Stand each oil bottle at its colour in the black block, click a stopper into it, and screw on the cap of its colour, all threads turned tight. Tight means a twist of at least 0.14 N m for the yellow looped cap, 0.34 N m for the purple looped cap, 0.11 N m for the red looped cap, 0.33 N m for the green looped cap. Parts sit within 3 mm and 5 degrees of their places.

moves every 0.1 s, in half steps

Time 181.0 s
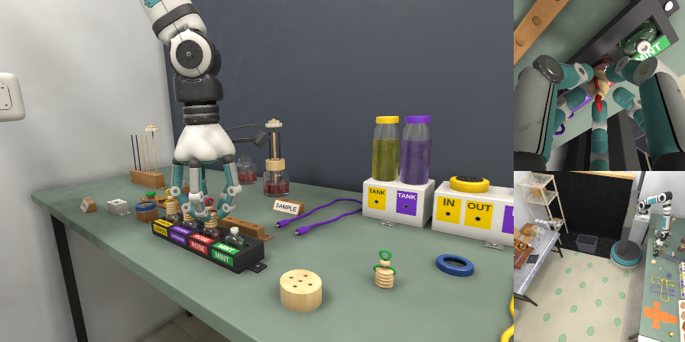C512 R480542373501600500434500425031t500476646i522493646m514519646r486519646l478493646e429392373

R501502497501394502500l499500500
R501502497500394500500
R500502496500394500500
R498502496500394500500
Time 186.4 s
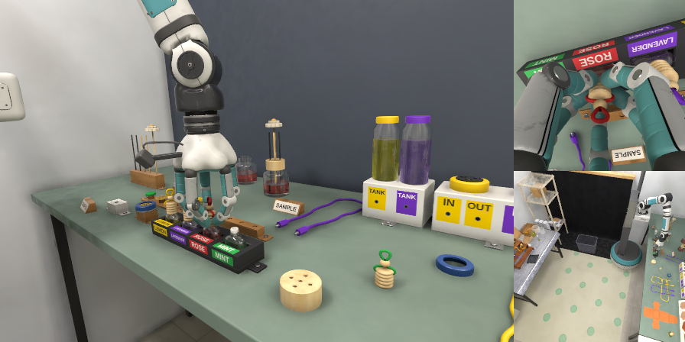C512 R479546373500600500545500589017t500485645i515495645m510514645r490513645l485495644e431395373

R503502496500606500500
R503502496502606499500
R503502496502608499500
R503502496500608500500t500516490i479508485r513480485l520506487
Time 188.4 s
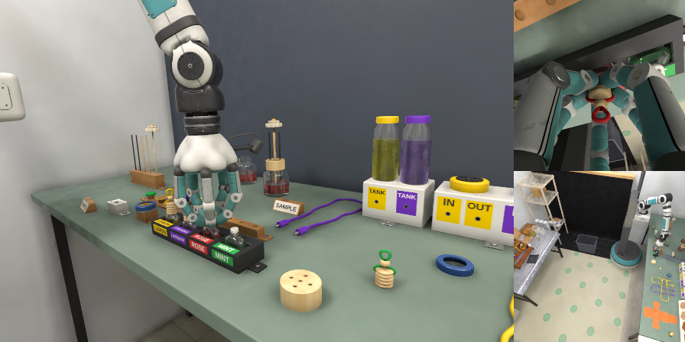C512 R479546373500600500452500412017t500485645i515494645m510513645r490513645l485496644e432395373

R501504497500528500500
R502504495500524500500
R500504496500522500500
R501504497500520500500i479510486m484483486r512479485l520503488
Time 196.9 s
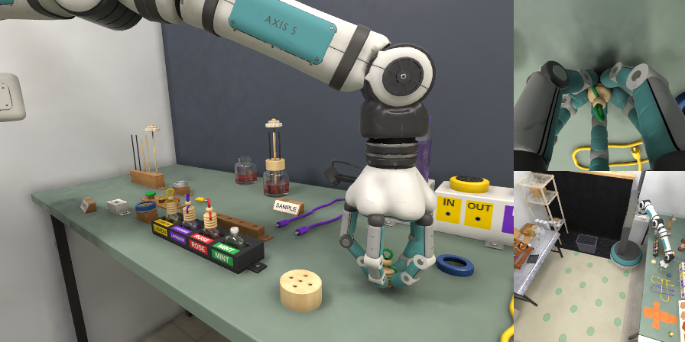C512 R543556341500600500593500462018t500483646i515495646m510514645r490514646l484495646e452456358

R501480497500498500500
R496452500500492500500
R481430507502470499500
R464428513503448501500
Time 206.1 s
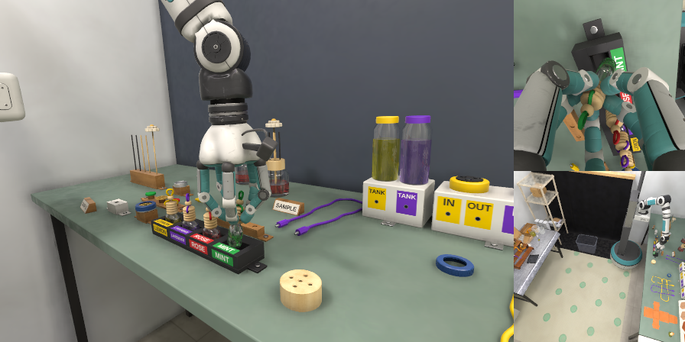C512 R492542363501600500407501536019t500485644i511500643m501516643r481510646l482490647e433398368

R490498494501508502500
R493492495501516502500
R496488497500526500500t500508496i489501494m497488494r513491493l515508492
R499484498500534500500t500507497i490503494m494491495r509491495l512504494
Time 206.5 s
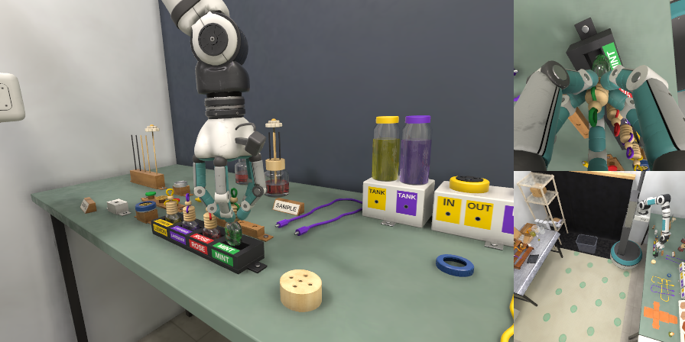C512 R491539363500600500413500549018t500484645i514497645m507514645r486513646l483493646e432396368

R501484497500536500500t500505498i492504495m494494496r506492496l510501496
R501488497500536500500m494494495r505492495l510501495
R501488497500538500500t501505497i492504495m494493495r506492495
R501488497501538502500t501506497r506492495l510502495
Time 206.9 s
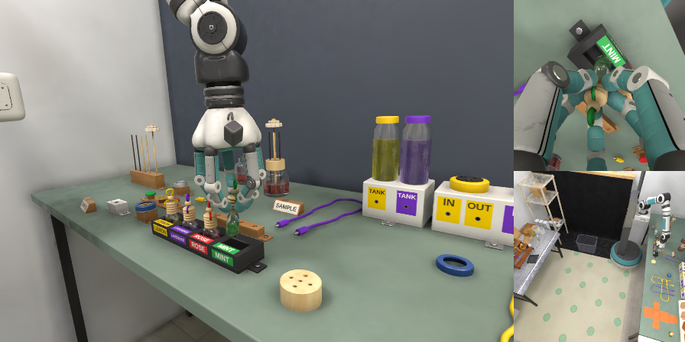C512 R491535363500600500430500572019t500484645i514499645m505515645r484511646l483491647e430394368

R501488497501536502500t501506497i490504494m494493495r507492495
R501490497500534500500t501506497l511502495
R501494497500528500500t501507497i490504494r507492495
R501496497500520500500t501507496m494492494
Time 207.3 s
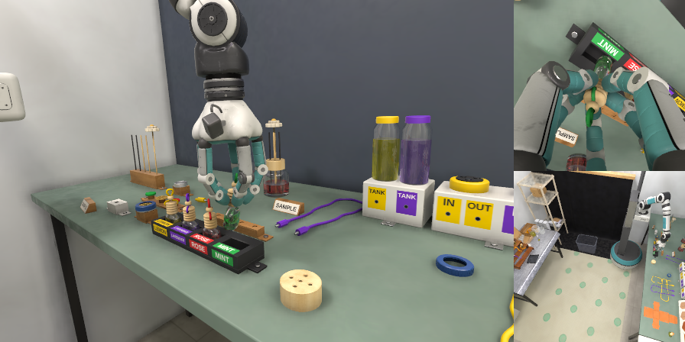C512 R491533363500600500449500586019t500484645i513500644m503516644r483511646l483490647e429392368

Rt501507496i490503493m494491494r508492494l511503494
Rt501507496i490503493r509491494
Rt501507497l512504494
Rt501507497
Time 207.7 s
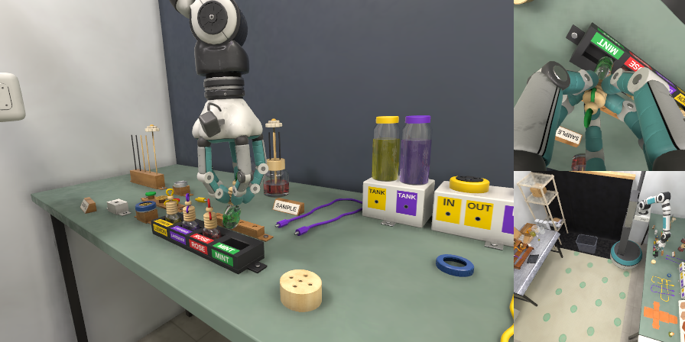C512 R491533363500600500451500587019t500485645i512501643m502516644r482510646l483489647e428392368

R500502496500504500500t501507497
R501502497498516501500t501507496i490502495
R501504497498528501500t501507496l512505494
R500504500496544500500t501507496
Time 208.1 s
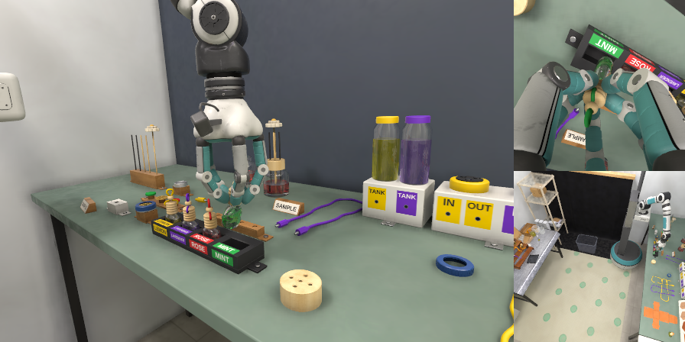C512 R491533363500600498465501593019t500485645i512501644m502516644r482510646l483489647e428392368

R499506498493558499500t502507496i490501494
R500506500493564499500t502507496i489502493m495490494r511491493
R500506500493566499500t502508495i488502492m495489493r511490492l513505492
R502504499494566496500t502508496l513506493
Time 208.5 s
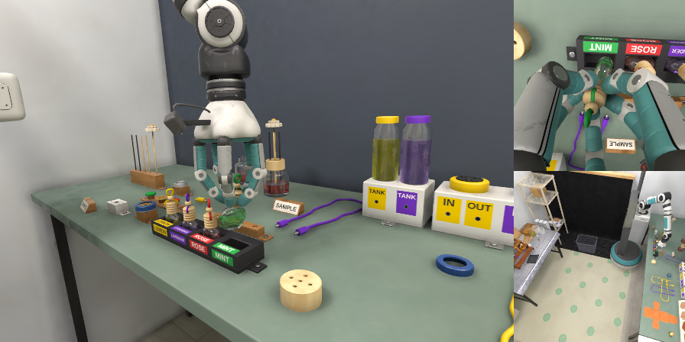C512 R491534363499600493512507599019t500485645i512501644m502516644r482510646l483489647e429393370

R502504499494564496500t502508496r511490493
R499504498492564497500t502508496m495489494
R499506498491566495500t502508495
R500506500492566493500t502508495i489501493
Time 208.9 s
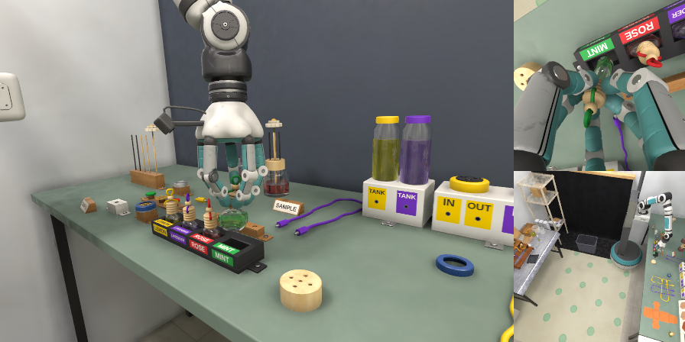C512 R490534363498599488557511581019t500485645i512501643m502516644r482510646l483489647e430393372

R500506500492564493500t502508495
R500506500492564493500t502508496
R502506499492566493500t502508496
R502504499491564491500t502508496
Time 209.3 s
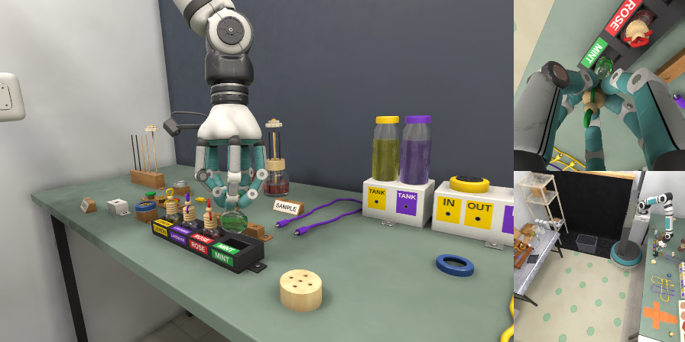C512 R490535364496598483589511544019t500485645i512500643m502516644r482510646l483489647e431394374

R500506500493560490500t502508495
R499508498494550492500t502508495i488501493
R501512497495536494500t502508496
R501518497498518496500t502508496
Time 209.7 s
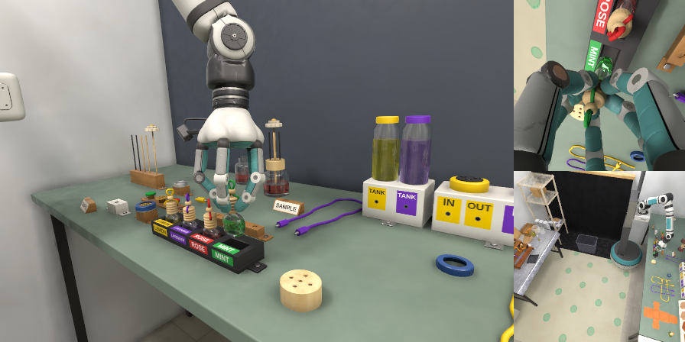C512 R490536364496598480599507515019t500485645i512500643m502516644r482510646l483489647e432395375

R501522497t502508496
R501516497t502508496
R501506497500500500500t502508496l512506494
Rt502508496
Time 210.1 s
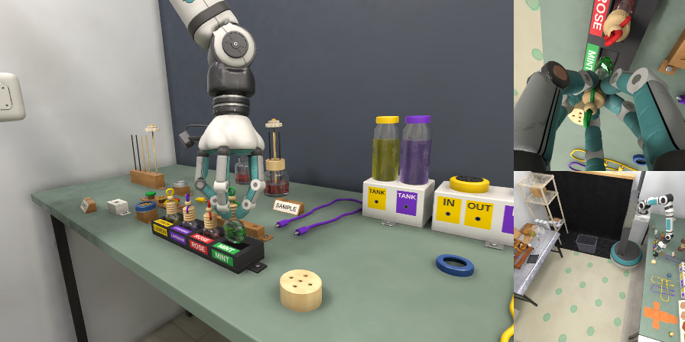C512 R490539364496598480599507512019t500485645i512500643m501516644r482510646l483489647e433397375

Rt502508496
Rt502508495
Rt502508495
R501506497t502508495
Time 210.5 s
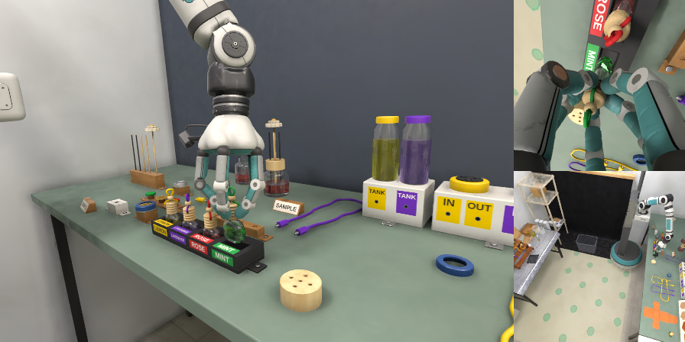C512 R490539364496598480599507512019t500485645i512500643m501516644r482510646l483489647e433397375

R502512499498498501500t502508496
R504516498499496503500t502508496
R501518497t502508496i488501493
R501518497t502508496
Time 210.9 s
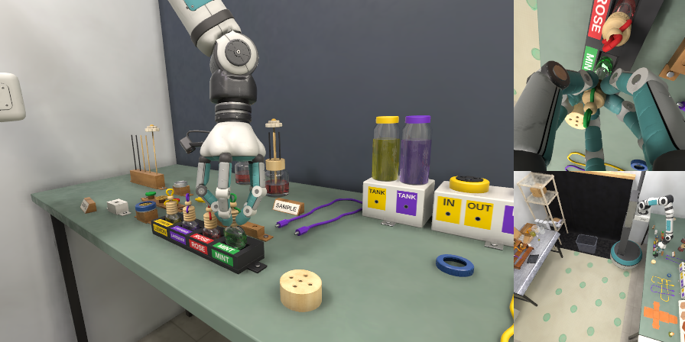C512 R490542364495598479599508514019t500485645i512500643m501516644r482510646l483489647e435399375

R501518497t502508496l512507494
R501518497t502508496
R501518497t502509496
R501514497t502508495l513507493
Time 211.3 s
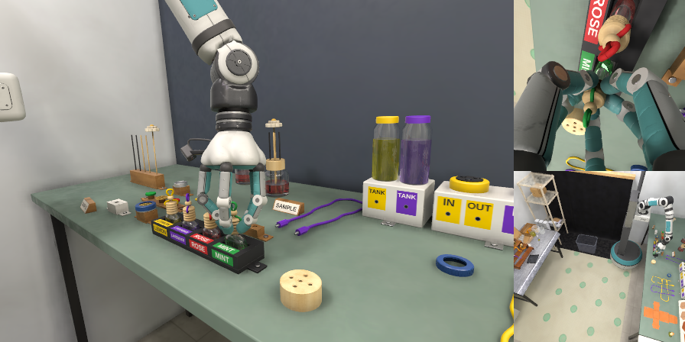C512 R491545364495598479599508514019t500485645i512500643m501516644r482510646l482490647e437401375

Rt502508495
Rt502508495
Rt502508496
Rt502508496m495489493
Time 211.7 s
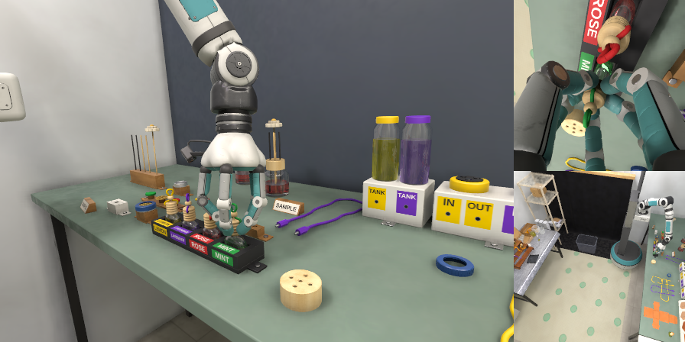C512 R491546364495598479599508514019t500485645i512500643m501516644r482510646l483490647e437402375

Rt502508496
R501504497t501506497i491500495m496492495r509492495l509505495
Rt500502499i497500499m499497499r503497499l503502499
Rt500499500i501500500m501500500r500501500l499500500
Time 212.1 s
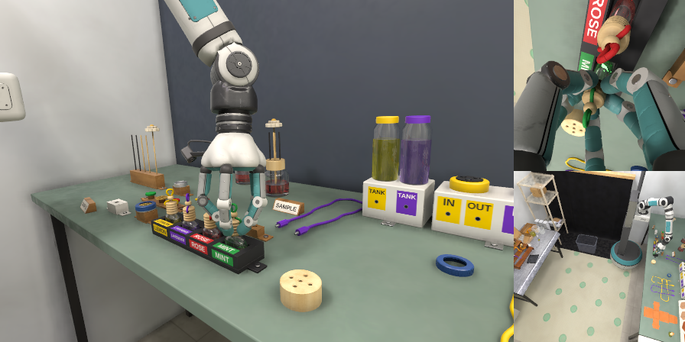C512 R491546364495598479599508514021t500484645i512500644m502516644r481510647l482489648e437402375

Rm501501500
Rt500499500r500501500
Ri501499500m501501500l500500499
Rt500497500i503499500m502502500r499503500l497499500
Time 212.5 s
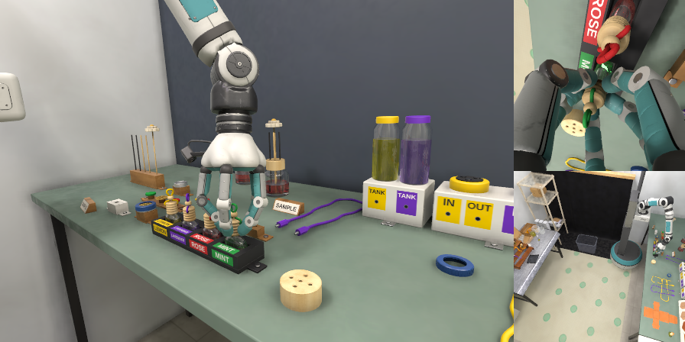C512 R491546364495598479599508514023t500482645i514500644m503518644r480511647l480489647e437402375

Rt500495500i505498500m503504500r498504499l495499500
Ri504499500m502503500l496499500
Ri505497502m505501502r502504500l498501500
Rt500498501i505496502m507500502r504504501l500503500
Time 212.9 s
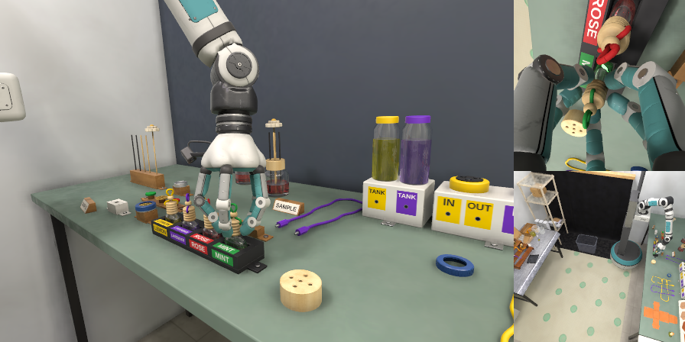C512 R491546364495598479599508514030t500478645i519497644m507520645r480516646l476488647e437402375

Rt500498501i505495502m507500502r505504500l500504499
Rm505500501r504502500
Ri502498501m503500501r503501500
Rm502500501
R501502497502500499500r501501500
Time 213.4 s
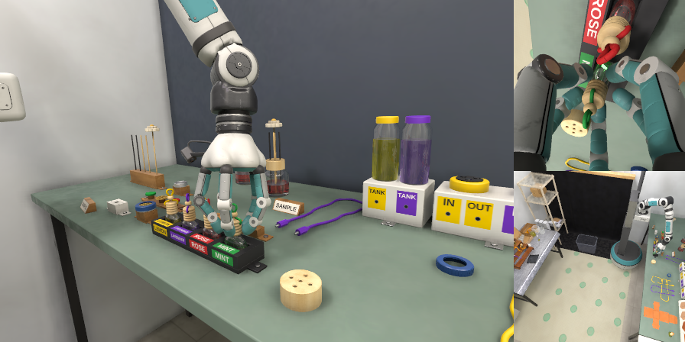C512 R491546364495598479599508514032t500476646i523493646m513520646r485519647l477492646e437402375

R500500496506500499500m501500500
R501500493512500497500i500499500
R500498491518500496500
R500494491521500497500
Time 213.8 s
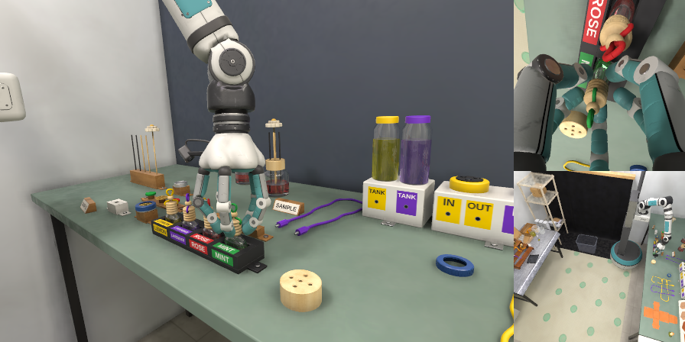C512 R490546364497599487599505515033t500476646i523492646m514520647r486520646l477492646e436401372

R502486490521494497500
R503482492518486496500
R502484495513466498500
R500486496504442500500
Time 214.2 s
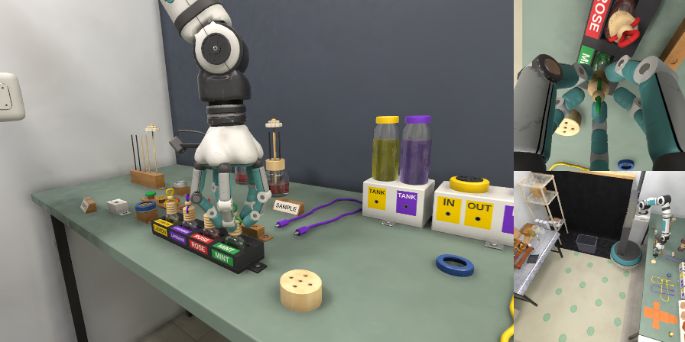C512 R491542363500600499596500528033t500476646i523492646m514520646r486520646l477492646e433398368

R501494497503420501500
R501500497500406500500
R501504497500398500500
R501502497500396500500
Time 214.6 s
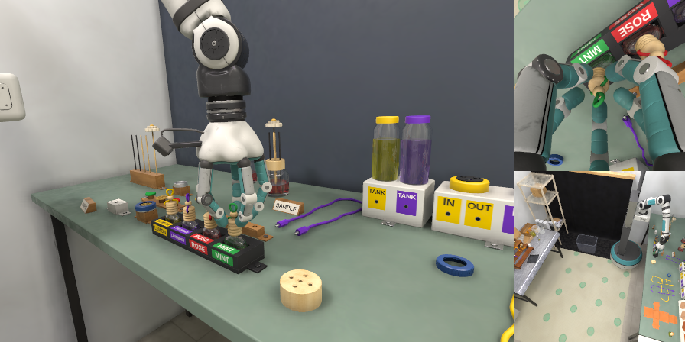C512 R491541363500600500559500581033t500476646i523492646m514520646r486520646l477492646e433397368

R501502497500396500500
R501502497500396500500
R501502497500396500500
R501502497500396500500
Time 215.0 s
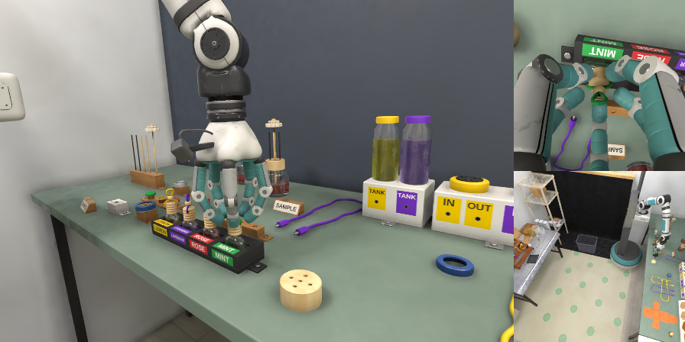C512 R491541363500600500485500599033t500476646i523492646m514520646r486520646l477492646e433397368

R500504496500398500500
R500506496500398500500
R501510497500400500500
R499516498500420500500
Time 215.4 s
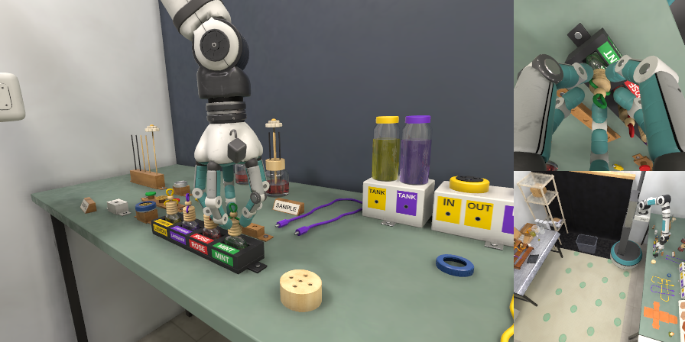C512 R491542363500600499421501561033t500476646i523492646m514520646r486520646l477492646e433397368

R499520498500444500500
R501518497500472500500
R503516496
hold
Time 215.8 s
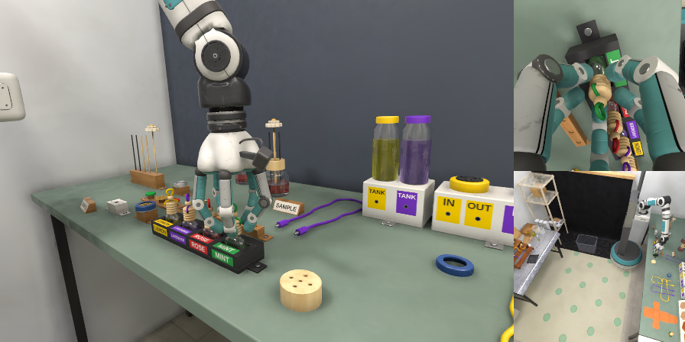C512 R491545363500600499408501539033t500476646i523492646m514520646r486520646l477492646e435399367

hold
hold
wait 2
R499504498501498502500
hold
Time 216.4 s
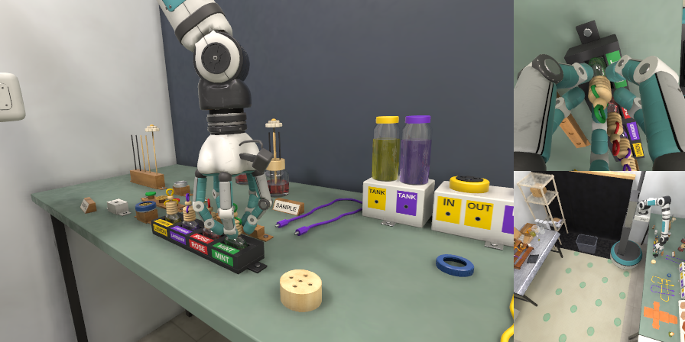C512 R491545363500600499408500539033t500476646i523492646m514520646r486520646l477492646e435400367

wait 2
Rt500503500i497501500m498497500r502497500l503501500
Rt500504500i496502500m497496500r503496500l504502500
Rt500504500i496502500l504502500
Rt500504500i496502500m497496500r503496500l504502500
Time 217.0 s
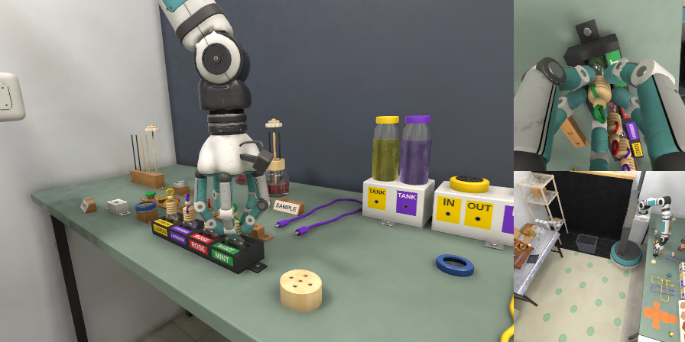C512 R491545363500600500408500538026t500480646i520494646m512517647r488517647l480493646e435400367

Rt500504500i496501500m498496500r503496500l504501500
Rt500501500i497501499m498497499r502498499l503501499
Rt500504497i493502496m496494496r504494496l506502496
R500502496t500507496i490503494m494491494r506492494l509503495
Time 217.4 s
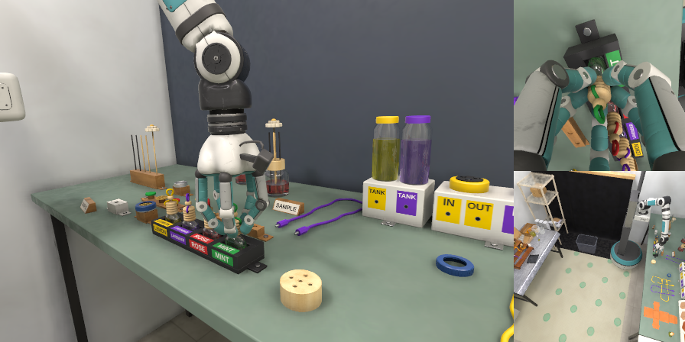C512 R491545363500600500408500538020t500482646i517495646m510514647r490514646l483494646e435400367

Rr505493495
Rt500506497m495493495
Ri492502496l507503496
hold
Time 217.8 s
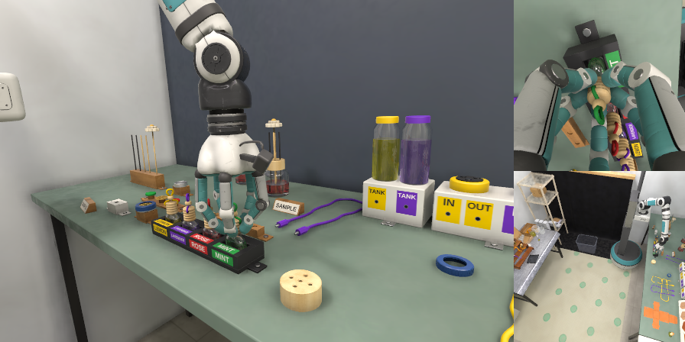C512 R491545363500600500408500538019t500482646i516495646m509514646r490513645l483494645e435400367

Rm496493496
R499502498500504500500
R499504498500512500500
R501504497502522499500
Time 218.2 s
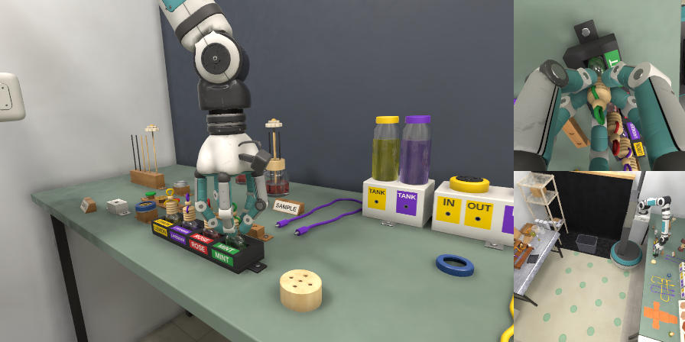C512 R491545363500600499409500542019t500482646i516495646m510514646r490513645l484495645e435400367

R501506497502534499500
R501506497500554500500
R501504497500578500500
R501504497500596500500t500507497i490503495m495492495r506493496l509502496
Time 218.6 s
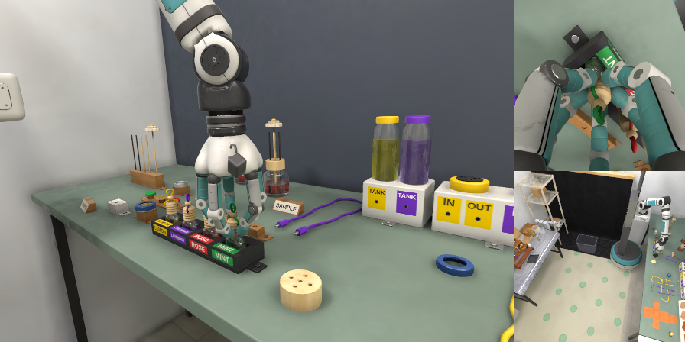C512 R491546363500600500433500574019t500482646i516495646m510514646r490514645l484495645e435400367

R501504497500602500500t500508496i489503494m494490494r507492495l510503495
R501504497500602500500t500509495i488504493m493489493r507490494l512503494
R501504497501602502500
R501504497501602502500l511503494
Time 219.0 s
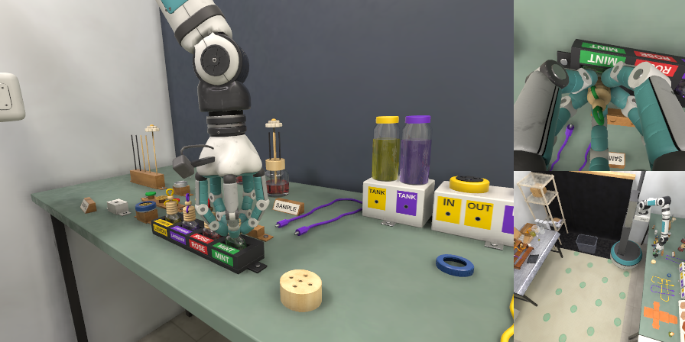C512 R491546363500600500493500600018t500483645i516495645m510513645r490513645l484495645e435400367

R500504496500602500500
R500504496500602500500
R501504497500602500500
R501504497500602500500
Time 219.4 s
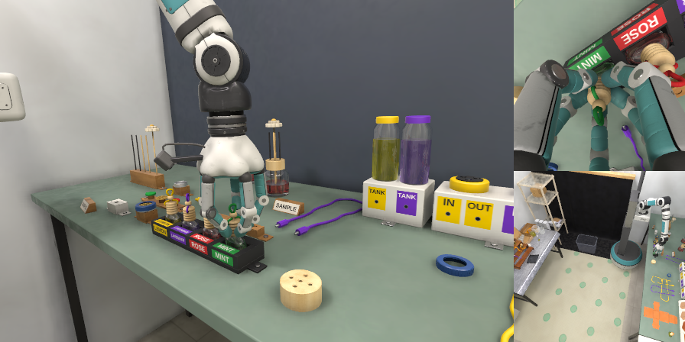C512 R491546363500600500571500570018t500483645i516495645m510514645r490513645l484495645e435400367

R501504497500600500500
R500504496500600500500
R500504496500602500500
R501504497500602500500
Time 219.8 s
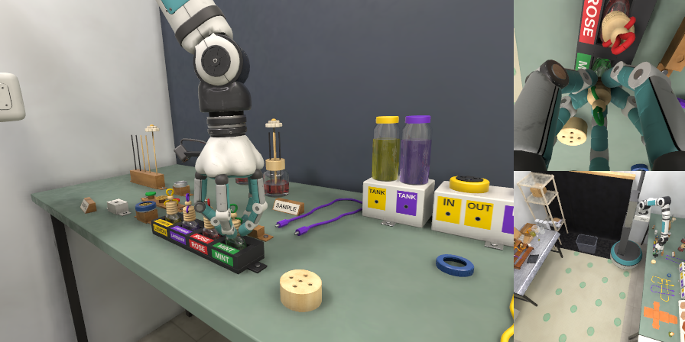C512 R491546363500600500600500503018t500483645i516495645m510514645r490513645l484495645e435400367

R501504497500602500500
R501504497500602500500
R500504496502602499500
R500504496502602499500
